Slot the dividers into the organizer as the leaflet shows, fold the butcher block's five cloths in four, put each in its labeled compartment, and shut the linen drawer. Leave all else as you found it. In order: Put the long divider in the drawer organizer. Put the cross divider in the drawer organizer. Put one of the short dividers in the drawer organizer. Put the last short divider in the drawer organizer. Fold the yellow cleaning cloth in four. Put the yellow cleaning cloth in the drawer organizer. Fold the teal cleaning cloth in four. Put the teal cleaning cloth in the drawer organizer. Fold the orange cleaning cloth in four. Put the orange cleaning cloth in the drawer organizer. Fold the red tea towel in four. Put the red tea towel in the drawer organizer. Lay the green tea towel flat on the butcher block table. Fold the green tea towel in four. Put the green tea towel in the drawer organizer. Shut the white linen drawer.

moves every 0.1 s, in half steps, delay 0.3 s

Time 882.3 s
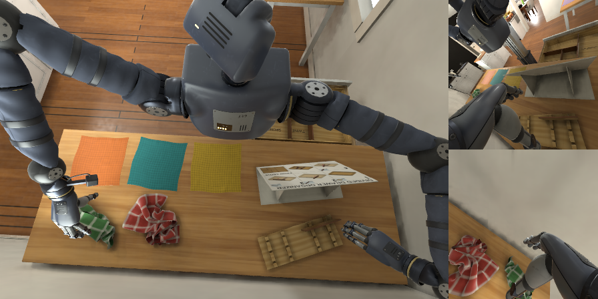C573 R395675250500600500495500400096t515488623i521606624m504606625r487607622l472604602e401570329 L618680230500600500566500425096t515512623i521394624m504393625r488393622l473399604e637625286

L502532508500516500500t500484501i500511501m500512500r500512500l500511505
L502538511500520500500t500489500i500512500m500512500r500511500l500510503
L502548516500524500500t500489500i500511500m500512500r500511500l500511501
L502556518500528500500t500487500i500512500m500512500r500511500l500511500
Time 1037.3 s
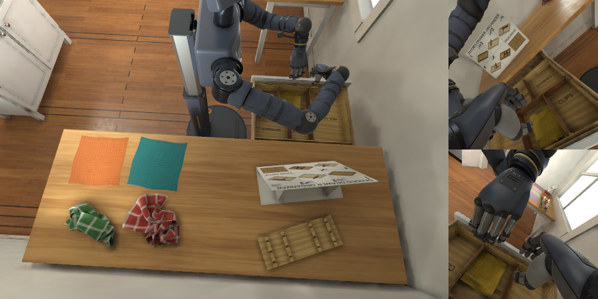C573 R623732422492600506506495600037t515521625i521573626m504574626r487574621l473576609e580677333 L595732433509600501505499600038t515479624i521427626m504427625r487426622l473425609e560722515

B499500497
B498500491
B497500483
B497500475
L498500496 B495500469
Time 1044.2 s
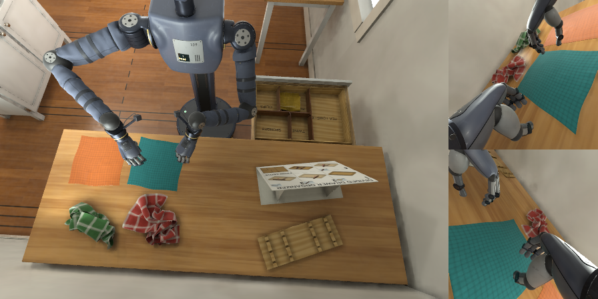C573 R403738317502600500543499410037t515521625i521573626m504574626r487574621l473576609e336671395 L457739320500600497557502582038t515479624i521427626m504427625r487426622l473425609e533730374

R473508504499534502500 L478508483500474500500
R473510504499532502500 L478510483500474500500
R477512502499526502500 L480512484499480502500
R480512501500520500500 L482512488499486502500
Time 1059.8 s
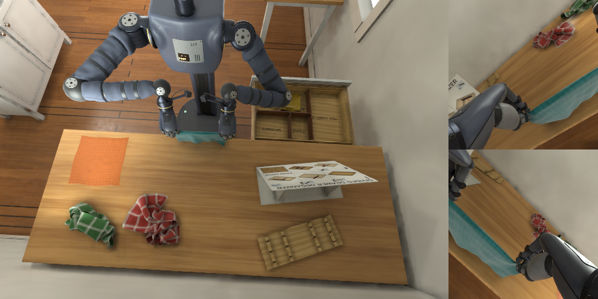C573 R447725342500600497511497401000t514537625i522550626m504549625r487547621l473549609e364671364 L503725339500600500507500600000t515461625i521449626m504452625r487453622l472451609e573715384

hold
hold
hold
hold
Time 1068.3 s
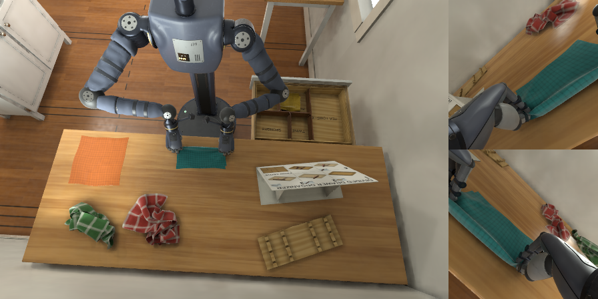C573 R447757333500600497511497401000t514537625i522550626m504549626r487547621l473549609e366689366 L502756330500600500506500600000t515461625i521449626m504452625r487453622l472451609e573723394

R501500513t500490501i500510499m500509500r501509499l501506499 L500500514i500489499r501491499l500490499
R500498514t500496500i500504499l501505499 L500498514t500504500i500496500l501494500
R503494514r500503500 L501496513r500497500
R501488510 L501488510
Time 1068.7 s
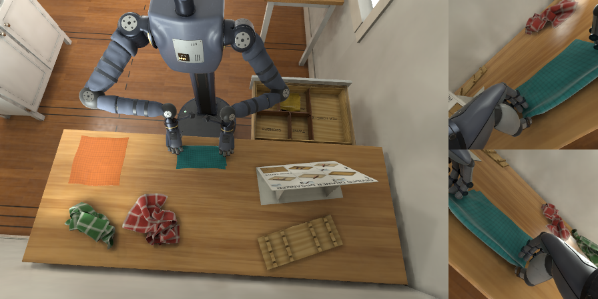C573 R447757335500600497511497401022t515528624i521566626m504566625r487564622l472566610e365690367 L503757332500600500507500600022t515472624i521434626m504436625r487436622l471434609e574723396

R502482508 L499482509
R499472504 L499472504
R499468502 L499468502
R500478500 L500478500
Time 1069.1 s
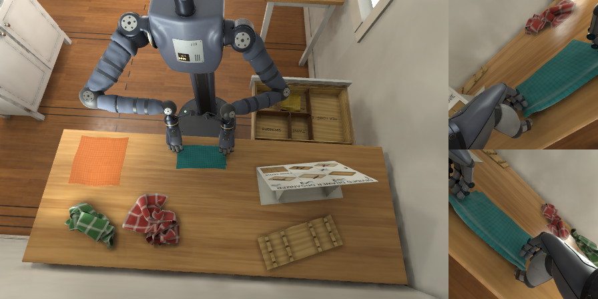C573 R447755338500600497511497401026t515526624i521568625m504567625r487568622l472570609e365690367 L503755335500600500506500600027t515474624i521432626m504433625r488432622l472430610e575723396

L500492500
hold
hold
R500498493500494500500 L497498501500506500500
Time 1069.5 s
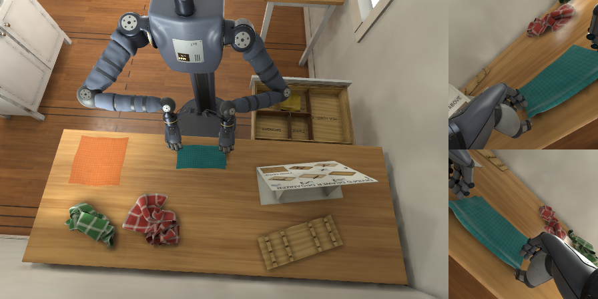C573 R447750338500600497511497401026t515526624i521568625m504567625r487568622l472570609e364688367 L503750335500600500506500600027t515474624i521432626m504433625r488432622l472430610e575722395

R499494487501488498500 L497496501500514500500
R499494480501482498500e485478504 L496496499498520499500
R500494476501478498500 L496496499498524499500
R497494472503474499500 L494494501498528499500
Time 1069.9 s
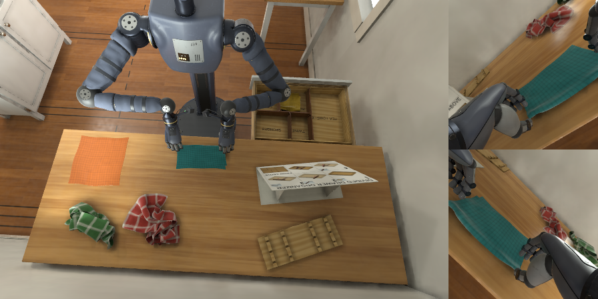C573 R447750337500600497514497401026t515526624i521568625m504567625r487568622l472570609e364687367 L502750335500600500510500600027t515474624i521432626m504433625r488432622l472430610e575722395

R497492469504470498500 L494494501499532497500
R498490467502468497500 L493494500499534497500
R498490467502470497500 L493494500498532499500
R498492467501470498500 L493492500500532500500
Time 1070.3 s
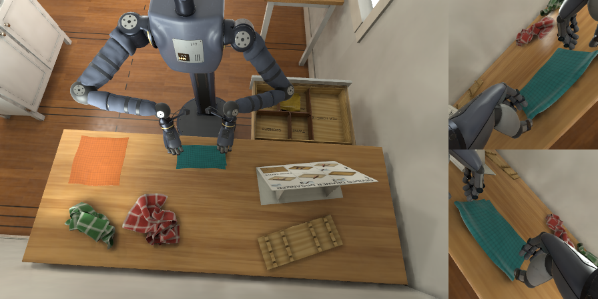C573 R447749331501600499531499405026t515526624i521568625m504567625r487568622l472570609e361683368 L501749335501600499528501596027t515474624i521432626m504433625r488432622l472430610e578718395

R498492467501470498500e498466496 L493492500500534500500
R500492468502470497500e502466494 L493494500498534499500
R503492471502470497500 L493494500498532499500
R510494475501468498500 L493492500498532499500
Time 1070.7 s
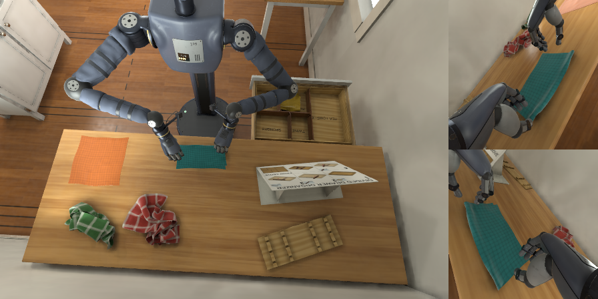C573 R447747324503600502554500416026t515526624i521568625m504567625r487568622l472570609e358676368 L500747335502600498554501584027t515474624i521432626m504433625r488432622l472430610e582713394

R515498481501468498500 L493494500499534497500
R521498483501470498500 L490496501499534497500
R523500487501470498500 L486496500500532500500
R527502489501470498500 L480498501499532502500
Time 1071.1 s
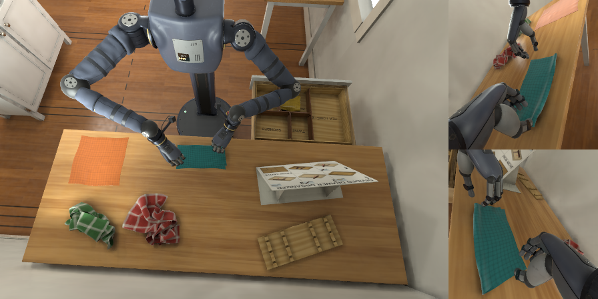C573 R448746319504600504570500429026t515526624i521568625m504567625r487568622l472570609e360671367 L498746335503600496570501571027t515474624i521432626m504433625r488432622l472430610e583710392

R527502489501470498500 L476500500499534502500
R527502489500468500500 L472502498497534501500
R527502489500468500500 L471502500497532501500
R527502489501468498500 L471502500498532499500
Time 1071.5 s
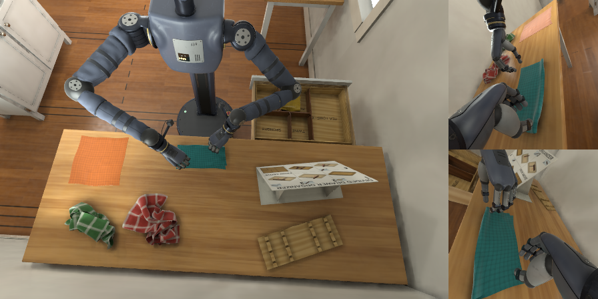C573 R453746316504600506584500446026t515526624i521568625m504567625r487568622l472570609e365670363 L495746335502600495586501551027t515474624i521432626m504433625r488432622l472430610e583709389

R527502489501470498500 L472502498500534500500
R527502489499470497500 L469500499499534502500
R527502489499470497500e540518484 L471502500497532501500
R529504493501472498500e542516485 L474502499497530501500
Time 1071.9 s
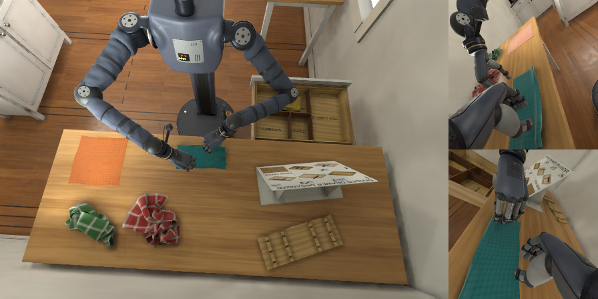C573 R459746313503600507594500467026t515526624i521568625m504567625r487568622l472570609e371676360 L489746334501600493596501529027t515474624i521432626m504433625r488432622l472430610e579709385

R531506494500476500500 L474504499499528502500
R531510497500482500500 L475506498500522500500
R529512496500490500500 L476510496500516500500
R526514498500496500500 L479514495500510500500
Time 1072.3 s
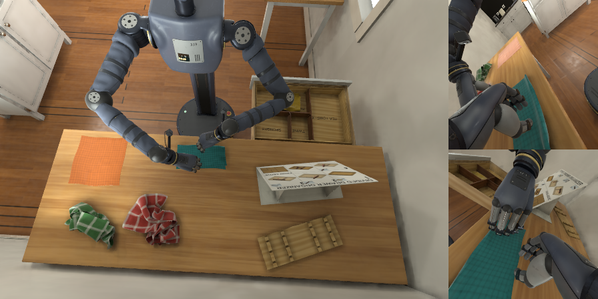C573 R465747312503600508599498488026t515526624i521568625m504567625r487568622l472570609e379680357 L483746334499600491600502505027t515474624i521432626m504433625r488432622l472430610e574710379

R523514501 L483516496
R521512502 L485516497
R519510501 L486516496
R512506501
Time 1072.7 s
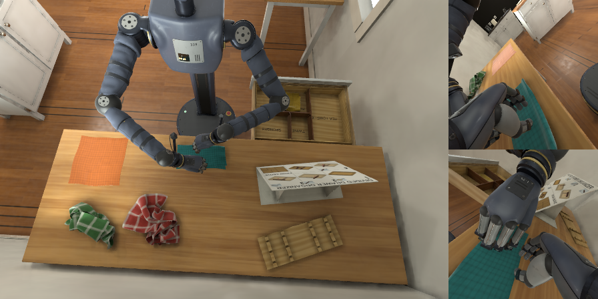C573 R472750311502600509600498494026t515526624i521568625m504567625r487568622l472570609e388684355 L477749333498600492600502494027t515474624i521432626m504433625r488432622l472430610e568712375

hold
L500500500
hold
R500502500 L499502502
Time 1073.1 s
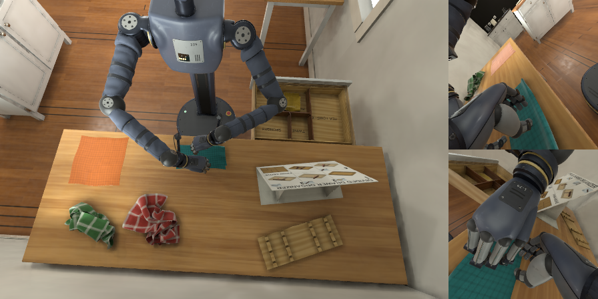C573 R474752311502600509600499494026t515526624i521568625m504567625r487568622l472570609e390685354 L475751332498600492600502495027t515474624i521432626m504433625r488432622l472430610e566713375

R501508503498496499500 L498508503500498500500
R502514504497494501500 L497514505500494500500
R502518504497492501500 L496518507502492501500
R502520504496492499500 L496520507502492501500
R501520503496494499500 L497520505
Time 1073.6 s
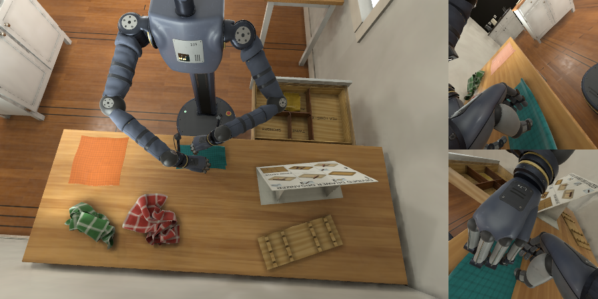C573 R474753311502600508600498497026t515526624i521568625m504567625r487568622l472570609e391687355 L475753333498600492600502497027t515474624i521432626m504433625r488432622l472430610e566714375

R499520504497496501500 L498520503501496498500
R499518502 L499518502
R500514500 L500514500
R500510500e502500501 L500510500
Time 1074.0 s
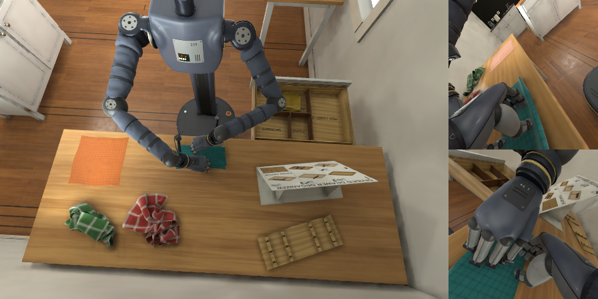C573 R475757312502600505600498501026t515526624i521568625m504567625r487568622l472570609e391689355 L474757334498600493600502500027t515474624i521432626m504433625r488432622l472430610e566716377

R500508500e503498499 L500508500
hold
hold
R500506500
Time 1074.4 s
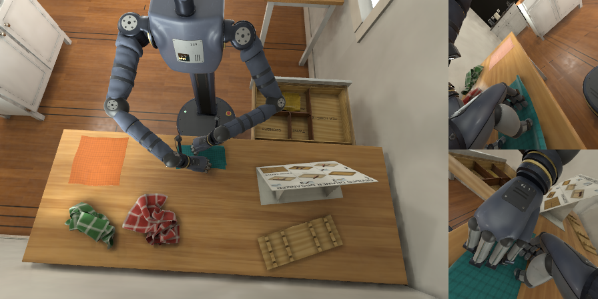C573 R475760312502600505600498501026t515526624i521568625m504567625r487568622l472570609e392690355 L474759334498600493600502502026t515474624i521433626m504433625r488432622l472430610e565717377

hold
Rt500504500i500497500m500497500r500495500l500496500 Lt500495500i500505500m500503501r500504500l500505500
Rt500505500m500496500l500495500 Lt500494500i500506500m500504501r500505500
Rt500505500i500497500m500496500r500494500l500495500 Li500506500m500505500r500505500l500506500
Rt500505500i500496500m500496500r500494500l500494500 Lt500495500i500507500m500506500r500505500l500506500
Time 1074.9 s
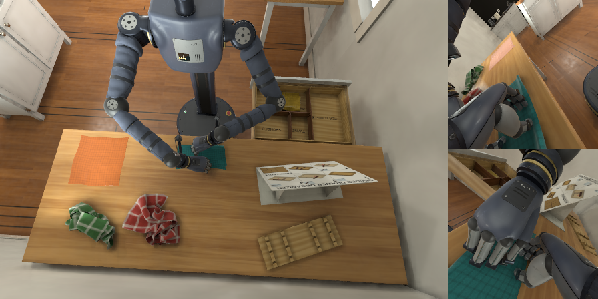C573 R475760312501600505600498501026t515526624i521568625m504567625r487568622l472570609e392690355 L474759334498600493600502502026t515474624i521433626m504433625r488432622l472430610e565717377

Rt500505500m500496501r500494500l500494500 Lt500495500i500507500m500506500r500505500l500506500
Rt500505500i500496501m500496501r500494500l500494500 Lt500495500i500508500m500506500r500505500l500506499
Rt500505500i500496500m500495500r500494500l500494500 Lt501494500i500509499m500506500r500505500l500506499
Rt500505500i500495500m500495500r500494500l500494500 Lt501494500i500509499m500506500r500505500l500506500
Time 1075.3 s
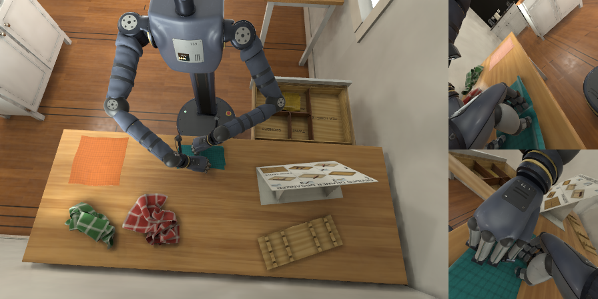C573 R475760312501600505600499501016t515531625i521562625m504561625r487559622l472562609e392690355 L474759334498600493600502502013t514468625i521440626m504440626r488440622l472439610e565717377

Rt500506500i500494500m500495500r500494500l500494500 Lt501493499i500504498m500506499r500506500
Rt500507499m500495500r500494500l500494500 Lt501491499m500507499r500506500l500505500
Rt500504499i500494500m500494500r500495499l500494500 Lt501490499i500502499m500506500r500506500l500505500
Rt500502499i500493499m500494500 Lm500505500r500505500
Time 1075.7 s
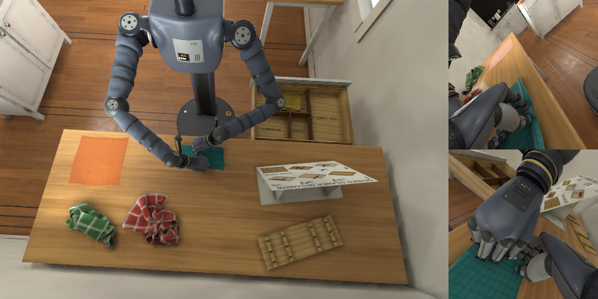C573 R475759312502600505600498501007t515535625i521557626m504556626r487552622l472554610e392690355 L474759334498600493600502502004t514465625i521445627m504447626r487446622l472446609e565717377

Ri500493499m500498499 Lt501493498i500503500m501502499
Rt499504499i500494499m500498499 Lt502488496i499507498m501505497
Rt499509498i500497499m500498499 Lt502485495i499508497
Rt499513496i500495498m500497499
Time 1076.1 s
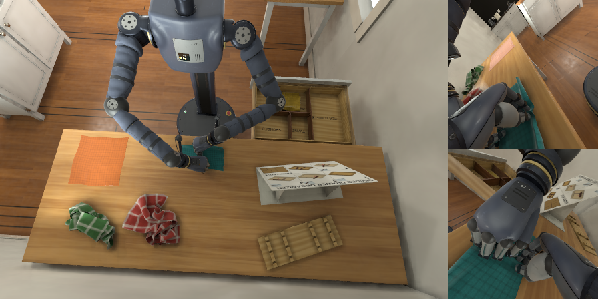C573 R475759312502600505600498501002t516534625i521552626m504552626r487547621l472549610e392690355 L474759334498600493600502502000t514461626i521446626m503449627r487452622l472450610e565717377

Rt500514496m501496499
hold
hold
Rt499513496i499494498
hold
